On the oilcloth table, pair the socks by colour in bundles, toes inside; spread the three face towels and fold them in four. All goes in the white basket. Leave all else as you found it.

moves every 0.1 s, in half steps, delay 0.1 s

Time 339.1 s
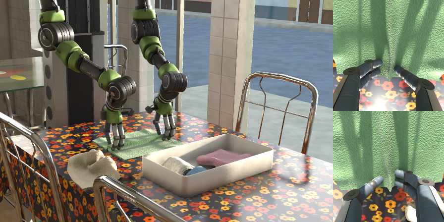C515 R455644676501600500558499419021t500482646i512521646m488519646e400549704 L501644707500600499442501582024t500519645i512480646m488477646e480550765

R498504502t500505500i500496500m500496500 Lt500495500i500505500
Rt500505500i500496500m500496500 Lt500495500i500505500m500504500
Rt500505500i500496500m500496500 L497502504t500495500i500505500m500505500
Rt500506499i500496500m500495500 Lt500495500i500505500m500505500
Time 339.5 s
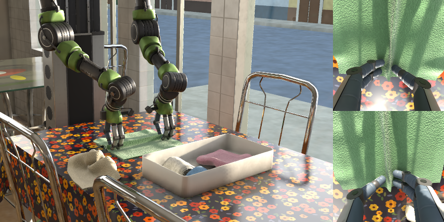C515 R455644676500600500558499419013t500486646i512517646m488516646e400549704 L501644707500600499442501582016t500515645i512484647m488479647e480550765

Rt500506499i500496500 Lt500495500i500505500
Rt500506499i500496500m500495500 L499504504t500495500i500506500m500505500
Rt500506500i500495500m500495500 Lt500494500i500506500m500505500
Rt500501500i500495500m500495500 Lt500499500i500503499m500506500
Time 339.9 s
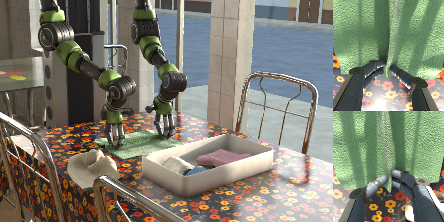C515 R455643676501600500558499419007t500490646i512515647m488513647e400549704 L501643707500600499442501582009t500510646i512486648m488482647e480550765

R497504504t500500499i500494500m500494500 L497504504m500506499
Rt500509496i500494498m500495498 Lm500507499
R495504503t500520490i500487494m500488494 Lt500499499i500502499m500507499
Rt500528484i500480490m500481490 L497502504t500497499i500503499m500502499
Rt500528483i500479490m500480490 Lt500487494i500510496m500509496
